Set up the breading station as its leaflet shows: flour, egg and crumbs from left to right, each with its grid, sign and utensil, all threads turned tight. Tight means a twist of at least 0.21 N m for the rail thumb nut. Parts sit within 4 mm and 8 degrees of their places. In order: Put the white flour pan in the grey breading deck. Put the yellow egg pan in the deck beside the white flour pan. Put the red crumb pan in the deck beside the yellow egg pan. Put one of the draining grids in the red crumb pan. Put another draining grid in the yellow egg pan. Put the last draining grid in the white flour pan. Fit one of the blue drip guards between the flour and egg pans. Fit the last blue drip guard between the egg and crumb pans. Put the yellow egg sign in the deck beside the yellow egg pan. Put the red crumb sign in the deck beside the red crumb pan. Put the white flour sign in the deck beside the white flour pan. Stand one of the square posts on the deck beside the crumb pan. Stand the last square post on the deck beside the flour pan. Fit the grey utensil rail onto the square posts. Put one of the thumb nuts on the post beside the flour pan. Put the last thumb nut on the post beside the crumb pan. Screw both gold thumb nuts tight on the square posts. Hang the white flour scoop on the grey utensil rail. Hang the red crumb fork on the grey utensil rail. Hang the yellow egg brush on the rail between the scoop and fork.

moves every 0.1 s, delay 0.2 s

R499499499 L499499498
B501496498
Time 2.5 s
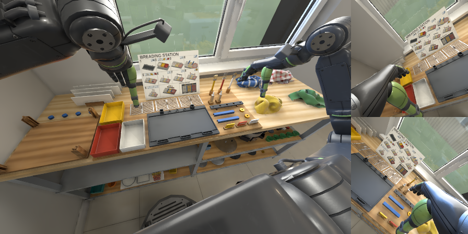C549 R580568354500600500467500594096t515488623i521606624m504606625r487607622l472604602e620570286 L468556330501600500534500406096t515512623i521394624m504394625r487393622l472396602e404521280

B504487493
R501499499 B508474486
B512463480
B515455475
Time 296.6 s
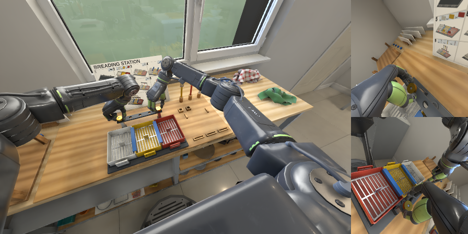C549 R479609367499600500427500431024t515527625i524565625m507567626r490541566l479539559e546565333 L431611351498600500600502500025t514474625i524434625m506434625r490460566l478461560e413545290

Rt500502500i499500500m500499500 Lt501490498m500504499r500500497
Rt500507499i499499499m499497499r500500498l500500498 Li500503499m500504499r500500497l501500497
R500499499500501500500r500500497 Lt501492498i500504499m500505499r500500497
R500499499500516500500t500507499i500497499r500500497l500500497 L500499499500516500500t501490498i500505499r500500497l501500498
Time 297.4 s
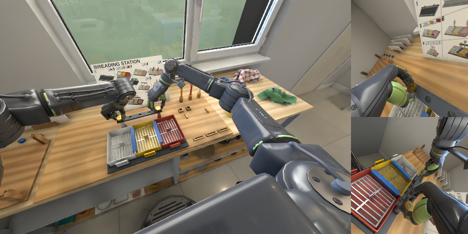C549 R479609367500600501408501461022t515528624i524563625m506567625r490541562l479540556e555567333 L431611351498600500593502464022t515472624i524434625m506435625r490460560l479461555e408543287

R499499499499544501500t502512497m500493498l500500498 L498499500500544499500t500486496l500499498
R500498498500543501500r500501497l500500498e515497497 L499499499500543499500e473498474
R499498498500542500500l500501498 L499499499500542500500m499506498r499499499l500499499
R499498499499542500500l500501498 L499499499500542500500i499506499l500499499e481501479
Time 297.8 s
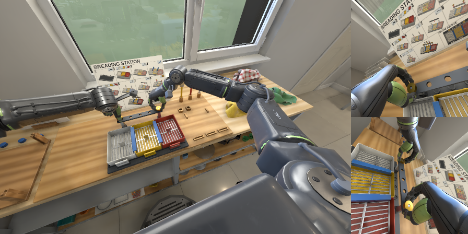C549 R479609367500600500404500529021t515529624i524562625m506567625r490541559l479541553e570566331 L431611351499600499549500413022t515472624i524434625m507436624r490459557l479460552e394540277

R499498499499541501500 L499499499500541499500e487497484
R500498499500536501500r500501499 L499499499500536499500r500498499l500499499
R500498499500532500500 L499499499500532499500
R500499499499531499500 L499499499499531499500
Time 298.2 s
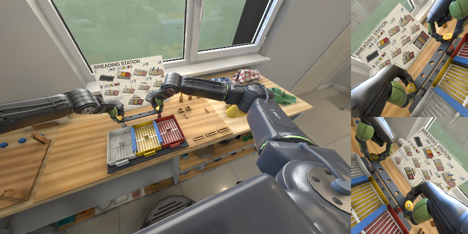C549 R479609367499600500439499579021t515529624i524562625m506567625r490542557l478542551e570566331 L431611351498600500490500401021t516471624i523434625m506436625r490458557l478459551e386539268

R499499499499531499500 L499499499499531499500
R500498499500531500500 L500499499500531499500e498529502
R500498499500531500500 L500499499500531499500t499487496e500538505
R500498500500535500500 L499498499500536500500e508543511
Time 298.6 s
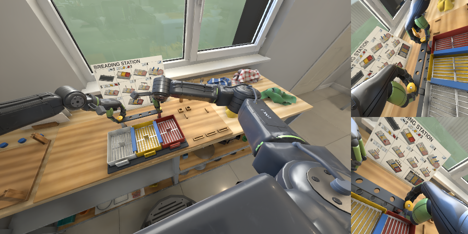C549 R479609367499600500481500598021t515529624i524562625m506567625r490542556l478542551e562567332 L430611351498600500446499416021t516471624i523434625m506436625r490457556l478458551e383543266

R500498500499542500500 L499498499500543500500e518541519
R500499500499548499500e453496498 L499499498499548500500
R500500499499551499500e452483498 L500500498499551500500
R501498499500544500500e461476498 L501499498500545500500
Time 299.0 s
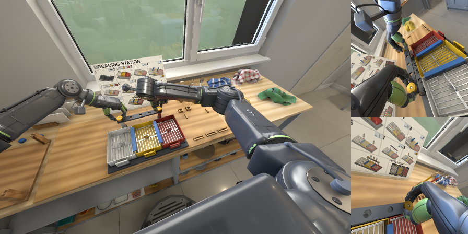C549 R479609368499600500538501592021t515529624i524562625m506566625r490542556l478542551e548569333 L430611351499600500409499459021t515471624i524433625m506436625r490457556l478458551e386559270

R501498499500525500500 L502499498500526500500
R501498499e493494499
Re498497500 Lt499488497i499508498
hold
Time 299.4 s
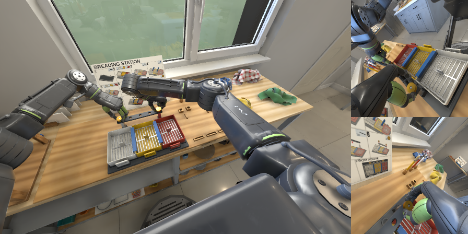C549 R479609367499600500578500562021t515529624i524562625m506566625r490542556l478542551e533562332 L430612350499600500400499509021t515471624i524433625m506436625r490457556l478458551e400560282

L500499499500500500500
hold
hold
hold
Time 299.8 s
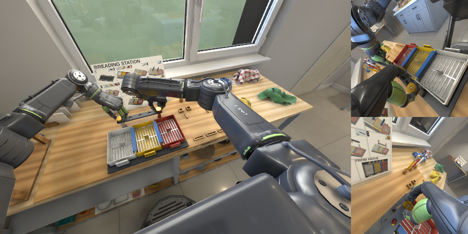C549 R479609367499600500578500563021t515529624i524562625m506566625r490542556l478542551e533562332 L430611351499600500400499509021t514471624i523434625m506436625r490457556l478458551e400560282

hold
L501498497
hold
Rt500511497i499495499m500493497r499501500
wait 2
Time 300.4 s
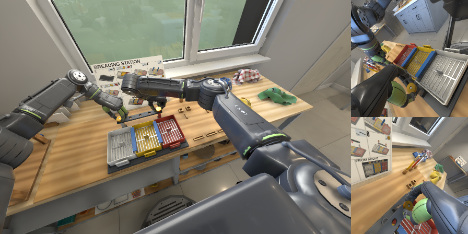C549 R479609367499600500578500563021t515529624i524562625m506566625r490542556l478542551e533561332 L430611350499600500400499509021t514471624i523434625m506436625r490457556l478458551e400560282

R501498499501492500500t500507498i499497499m500496498e507492502 L500498499501491501500t500492498i500504499m500504499
R501498499501481500500t500501500i500499500m500499500e516481505 L500498499501480501500t500499500i500501500m500501500
R502498498500466500500t500498500i500502500m500502500e527476507 L500498499500466500500t500502500i500498500m500498500
R502498497499454500500t499497500i500504500m500504500 L501498499500454500500t501503500i500496500m500496500
R502498497500454500500t499497500m500504500 L502497499501453500500t501503500i500496500e472483471
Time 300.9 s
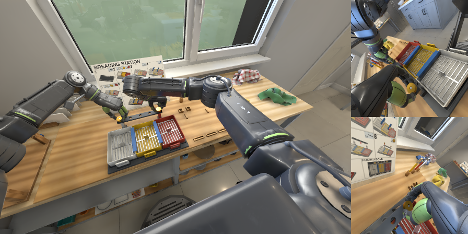C549 R479609368499600501569500573022t516528624i524563625m507566625r490543556l478542551e537558333 L430612350498600500400498494022t513472624i524434625m506435625r490457556l478458551e396561278

R502498498500459501500m500502500e537501501 L502497499501459500500e481465479
R501499500500463501500 L501499499500463500500t500502500i499500500r500501501l500501501
R501501500500465500500i500501500r500499500 L501501499500465500500t501502500m500499500r500501502
R501499499500467501500i500502500r500500502l500499501 L501499500501466500500i500501500l500501501e499479497
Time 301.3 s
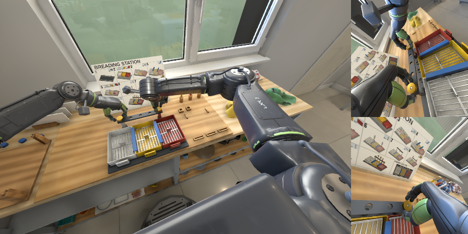C549 R479608367500600500510500599029t515524624i524567625m507570625r490543556l478542551e553553335 L431611351498600500424499435030t513475624i524430625m506431625r490457556l478458551e384553268

R501499499500469501500i500502500r500499502 L501498500501467500500i501500500r500502503l501502503e503476501
R501499499501469501500l500500501 L501498499501468500500r500502503
R501499499501466501500r500499501l501500501 L501499499501465500500r500502503
R502499499500464501500l501500501 L501499499501462500500r500500502l501500502e511494513
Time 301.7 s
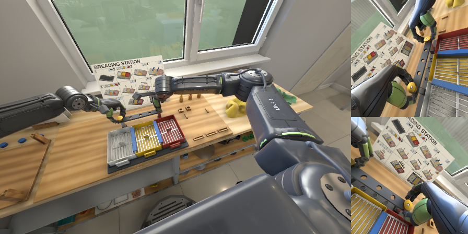C549 R479609367500600500461500592030t515524624i524569625m507570625r490542558l478541552e565554333 L430611351498600500464499407032t514477624i524430625m506430625r490459558l478460553e383543265

R502498500500462500500r500500502l500500502 L501498500501461500500r500500502
R501498501501463500500r500500502l500500502 L500498500500462500500m501500500r500500502l500500502
R500499500501463501500 L501499499500462500500t501500500r500500502l500500502
R500499500501463500500i500501500r500500502l501499502 L501499499500462500500r500500502e524499524
